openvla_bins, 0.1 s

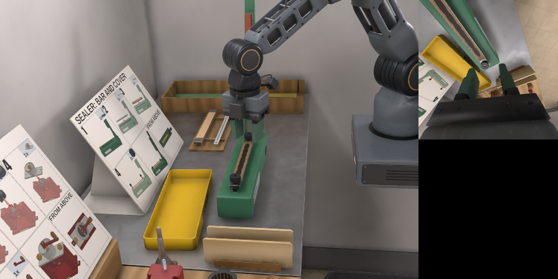R 91 -14 1223, 9 90 43, 84 16 -52, 42. Base. Camera 1559, -8 -90 -42

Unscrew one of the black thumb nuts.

122 140 129 129 141 134 113 128 128 128
